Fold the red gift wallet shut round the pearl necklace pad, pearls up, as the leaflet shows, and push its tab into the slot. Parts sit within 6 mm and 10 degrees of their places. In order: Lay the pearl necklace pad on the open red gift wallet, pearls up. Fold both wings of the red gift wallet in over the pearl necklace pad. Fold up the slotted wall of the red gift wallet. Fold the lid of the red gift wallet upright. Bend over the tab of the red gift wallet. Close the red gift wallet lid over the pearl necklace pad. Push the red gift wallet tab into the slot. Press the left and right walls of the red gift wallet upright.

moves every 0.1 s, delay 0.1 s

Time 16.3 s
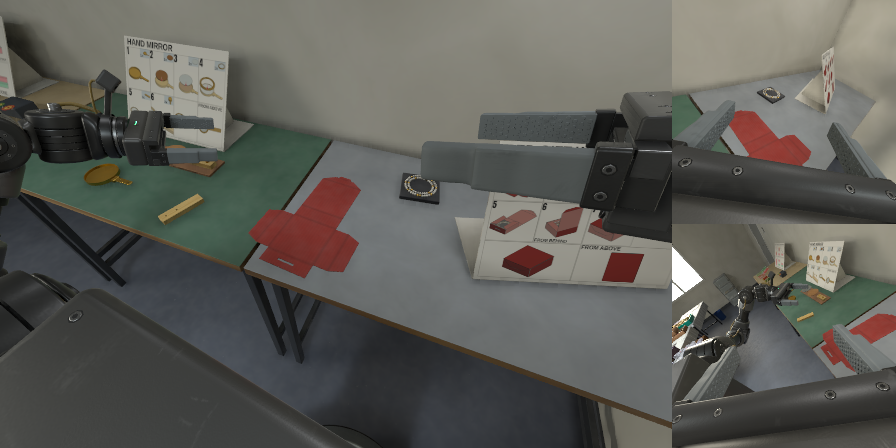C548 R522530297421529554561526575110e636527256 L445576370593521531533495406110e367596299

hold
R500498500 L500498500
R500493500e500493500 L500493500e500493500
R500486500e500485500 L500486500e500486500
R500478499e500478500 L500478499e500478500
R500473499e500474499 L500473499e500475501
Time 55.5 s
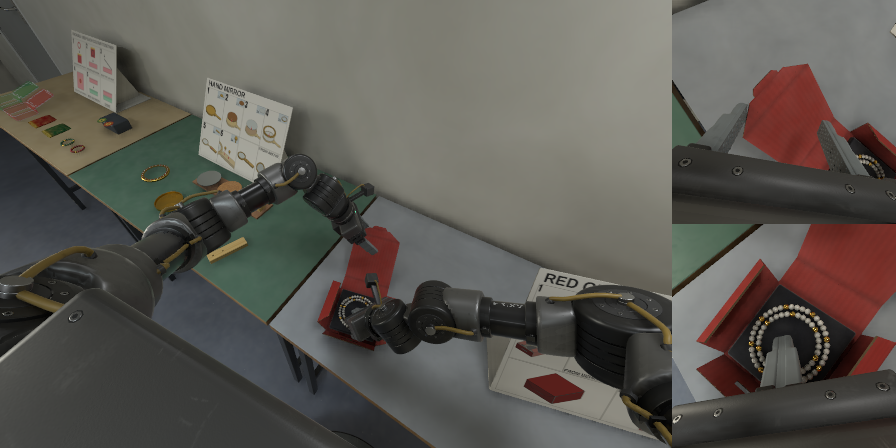C548 R513678334472582550587500549000e591594287 L523658377557582505515497401083e431607343

L489483474500514497481e479491502
L489488476500515497500e480490502
L489491478500516497480e482488503
L490495481500517497500e487491502
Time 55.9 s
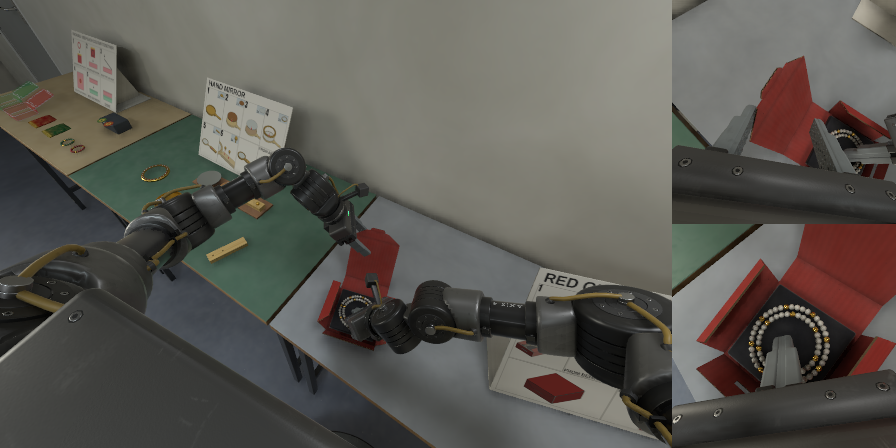C548 R513678334472582550587500549000e591594287 L519652368560580497497498400058e424604343

L492498484500518496478
L495501487501518496500
L497502489500516496484e499494503
L500502493500510498500e500494504
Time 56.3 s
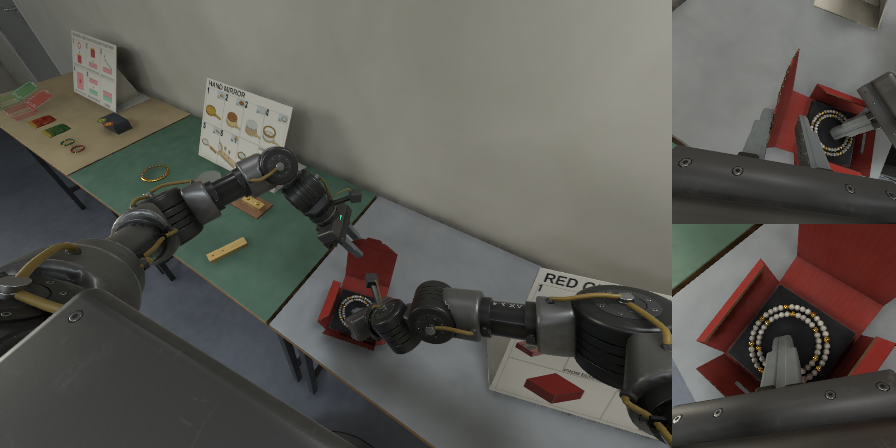C548 R513678334472582550587500549000e591594287 L516651362561577484474500403022e422601344

R500504500 L501502496
hold
hold
L501501500
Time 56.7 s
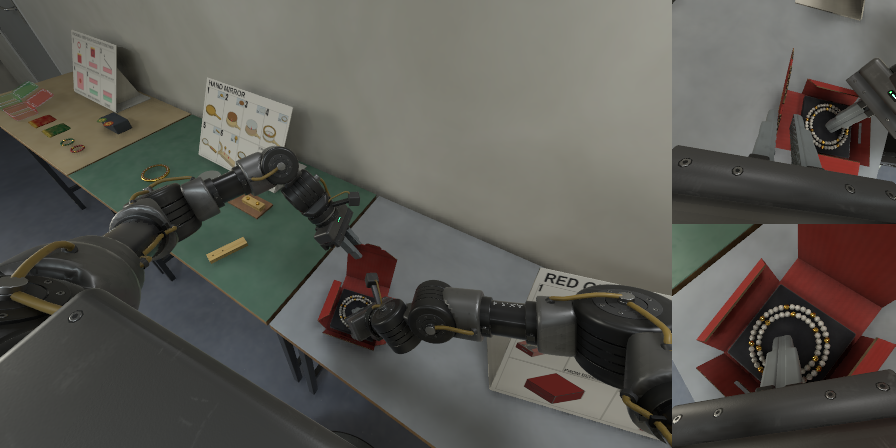C548 R513678334472582550587500549000e591594287 L516651360561577480468500405016e421600345

L501501500500500500484
hold
hold
hold
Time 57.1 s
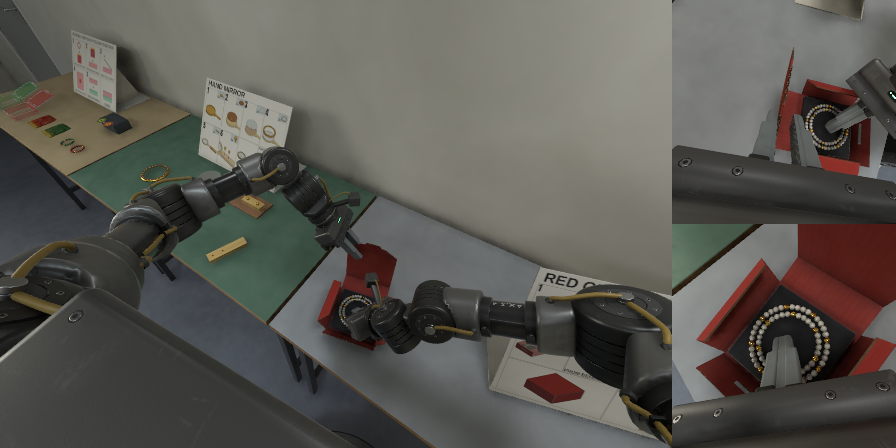C548 R513678334472582550587500549000e590594287 L516652360561577480468500405005e421600345

hold
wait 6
L500501502
hold
hold
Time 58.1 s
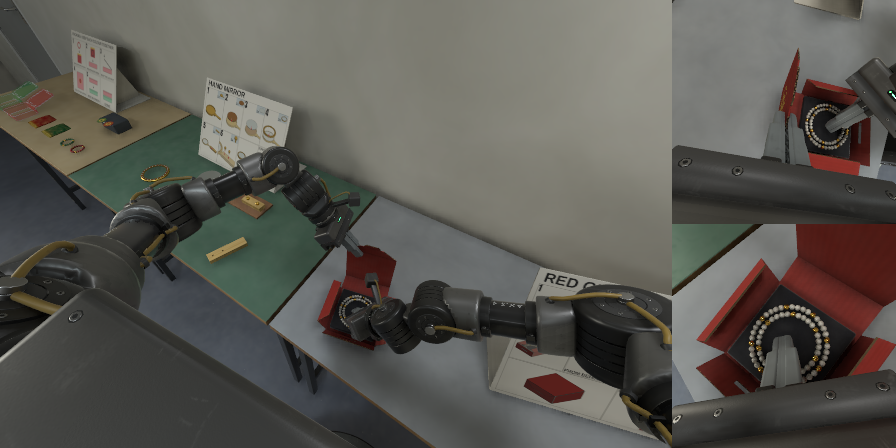C548 R513678334472582550587500549000e590594287 L516652361561577479468500405001e422600345

hold
L501498500500500500500
L502494500
L501489498e498492504
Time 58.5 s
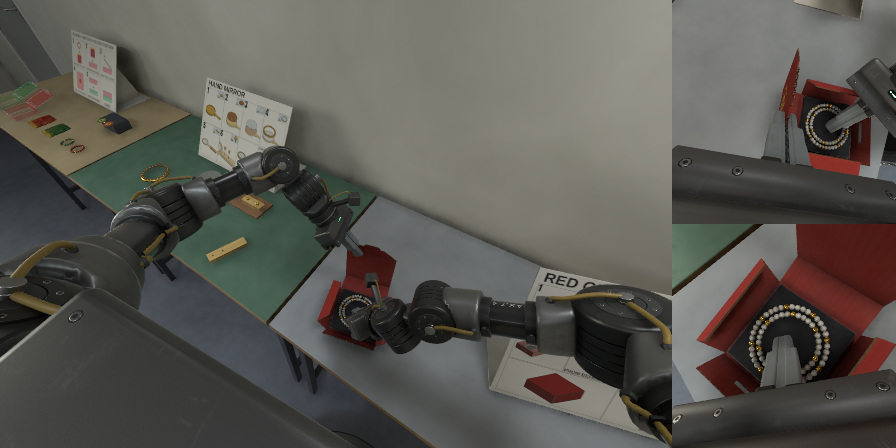C548 R513678334472582550587500549000e591594287 L516651360561577479467500406001e422600345

L500486496500500500500e494488505
L499485492e491488504
L497485488
L496487485
